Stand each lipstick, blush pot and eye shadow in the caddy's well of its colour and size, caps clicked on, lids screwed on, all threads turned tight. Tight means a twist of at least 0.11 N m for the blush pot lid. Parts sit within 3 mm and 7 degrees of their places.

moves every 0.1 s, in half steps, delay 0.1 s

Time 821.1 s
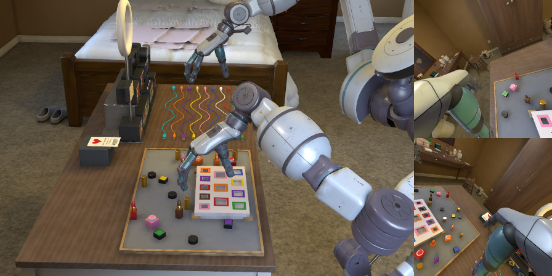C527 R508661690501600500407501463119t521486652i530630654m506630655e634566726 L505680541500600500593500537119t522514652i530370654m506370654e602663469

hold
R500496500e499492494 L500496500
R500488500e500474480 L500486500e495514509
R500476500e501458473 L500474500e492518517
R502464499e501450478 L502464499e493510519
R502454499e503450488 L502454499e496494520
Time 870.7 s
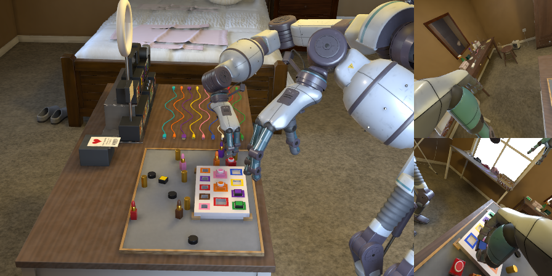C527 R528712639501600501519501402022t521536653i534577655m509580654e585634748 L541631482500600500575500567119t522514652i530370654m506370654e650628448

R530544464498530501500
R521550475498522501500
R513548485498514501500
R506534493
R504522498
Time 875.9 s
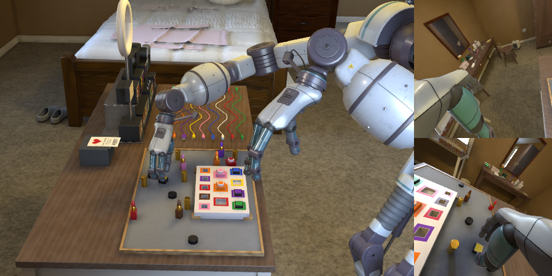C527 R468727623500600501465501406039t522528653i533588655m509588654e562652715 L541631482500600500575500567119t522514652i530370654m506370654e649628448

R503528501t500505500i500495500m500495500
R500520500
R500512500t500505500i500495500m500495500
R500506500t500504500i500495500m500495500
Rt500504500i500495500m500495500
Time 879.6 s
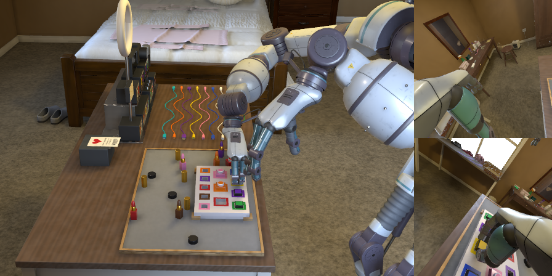C527 R533725614500600500498500400022t522536653i533579654m509579654e578645739 L541631482500600500575500567119t522514652i530370654m506370654e650628448

R500508500
hold
hold
R500504500t500508498i500496499m500496499
R500506500t500503500i500499500m500499500
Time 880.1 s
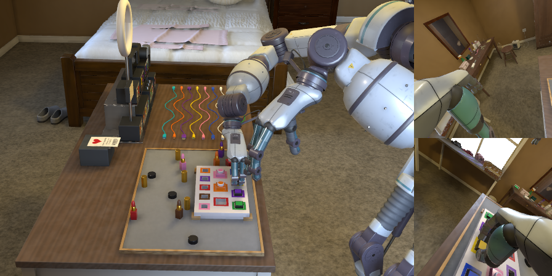C527 R533726614500600500498500400022t522536653i533579654m509579654e578645739 L541631482500600500575500567119t522514652i530370654m506370654e650628448

Rt500499500i500501500m500501500
hold
Rt500499500i500501500
Rt500498500m500501500
Rt500496500i500503500m500503500
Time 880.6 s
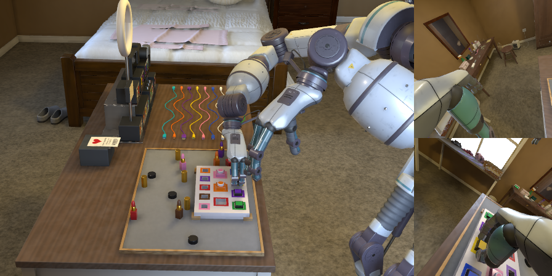C527 R533726614500600500498500400025t522535653i534581654m509581655e578646738 L541631482500600500575500567119t522514652i530370654m506370654e650628448

R500504500t500497500i500502499m500502499
R499492498500498500500t500492501i500506500m500506500
R497476493500496500500t500489501i500508500m500507500
R487462473500488500500t500493500i500506500m500505500
R477458451500480500500t500498500i500503500m500502500
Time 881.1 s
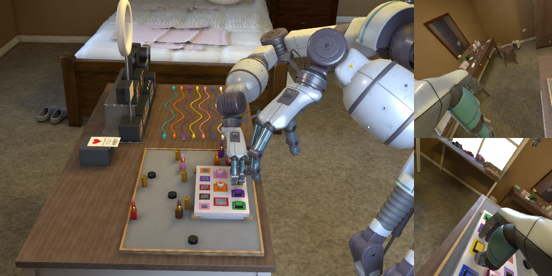C527 R532723613500600500501500400040t522527653i534588654m509588654e578645738 L541631482500600500575500567119t522514652i530370654m506370654e650628448

R465472430500472500500
R456492417502466499500e434530407
R453502409502464499500e432530393
R453500409500464500500e438526386
R456498410500464500500e443522383
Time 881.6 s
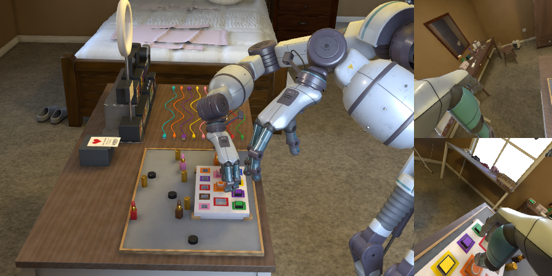C527 R522719593500600501529500404042t522527653i534589654m509589654e563651718 L540632482500600500575500567119t522514652i530370654m506370654e649628448

R456500410500464500500e447518377
R456502410501464502500
R453498409501464502500
R455500409501462502500
R455502409501462502500
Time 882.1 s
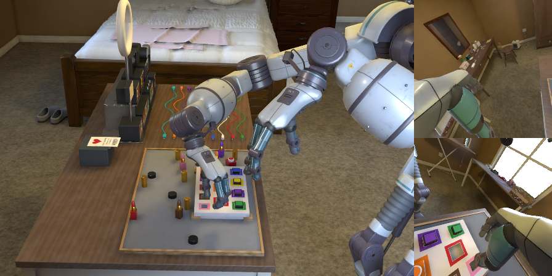C527 R510719570501600500559500419042t522527653i534589654m509589654e550656685 L541631482500600500575500567119t522514652i530370654m506370654e649628448

R454502411501464502500
R455502413501466502500e485472341
R460508419501468502500e494468346
R466512432502472504500e505472356
R476530454502480504500e514488388
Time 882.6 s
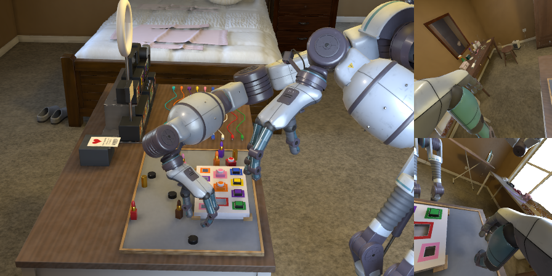C527 R498720547501600500582499442042t522527653i534589654m509589654e545651644 L541631482500600500575500567119t522514652i530370654m506370654e649628448

R483536473502490504500e515494420
R491536491502496504500
R496522497
R499512503
hold
